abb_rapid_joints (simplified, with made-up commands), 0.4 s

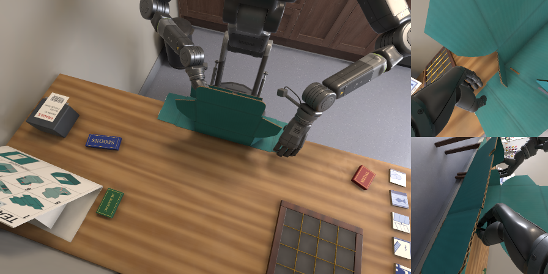R joints 16 34 -49 109 10 -39 -27, 446 -92 853, 68 -16 -72, 27 96 4, 0, tips 8 42 121, 17 52 123, 7 45 63, -10 43 56, -22 42 51. L joints 48 51 -71 98 42 -52 41, 481 231 859, -7 1 -100, -97 24 7, 25, tips 16 -30 123, 21 -70 125, 4 -71 124, -12 -68 122, -28 -69 109. Torso joints 390. Base. Camera 852 40 1590, -40 -10 -91, -28 96 1
T_ROB_R: MoveAbsJ [15.5,33.9,-49.1,108.7,10.1,-39.3,-27.5], v10, fine, tool0;
T_ROB_R: g_MoveTo 0.0;
T_ROB_R: Set_thumb [7.5,41.8,121.4];
T_ROB_R: Set_index [16.8,51.9,123.3];
T_ROB_R: Set_middle [6.6,44.8,62.5];
T_ROB_R: Set_ring [-10.0,43.0,55.9];
T_ROB_R: Set_little [-21.7,41.6,51.1];
T_ROB_L: MoveAbsJ [48.1,51.0,-71.5,97.9,41.6,-51.7,40.9], v10, fine, tool0;
T_ROB_L: g_MoveTo 25.1;
T_ROB_L: Set_thumb [15.6,-30.0,123.0];
T_ROB_L: Set_index [21.2,-69.6,124.6];
T_ROB_L: Set_middle [4.1,-70.7,124.5];
T_ROB_L: Set_ring [-12.4,-67.8,122.0];
T_ROB_L: Set_little [-27.6,-69.4,109.3];
Set_torso [390.4];
Set_base [0.0,0.0,0.0];

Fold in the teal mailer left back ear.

T_ROB_R: MoveAbsJ [15.5,33.7,-49.8,107.2,10.5,-39.4,-27.7], v30, fine, tool0;
T_ROB_R: Set_thumb [19.4,70.3,107.2];
T_ROB_R: Set_index [22.9,24.5,107.0];
T_ROB_R: Set_middle [6.6,44.8,62.7];
T_ROB_R: Set_ring [-10.1,43.3,55.6];
T_ROB_R: Set_little [-21.1,40.7,51.7];
T_ROB_L: MoveAbsJ [41.3,55.5,-67.5,99.5,42.5,-35.3,50.0], v80, fine, tool0;
T_ROB_L: g_MoveTo 14.2;
T_ROB_L: Set_thumb [14.9,-32.6,124.1];
T_ROB_L: Set_index [21.3,-61.5,125.3];
T_ROB_L: Set_middle [4.1,-62.0,125.2];
T_ROB_L: Set_ring [-12.4,-60.6,122.0];
T_ROB_L: Set_little [-27.7,-63.5,109.3];
Set_torso [389.4];
Set_base [0.0,0.1,0.0];
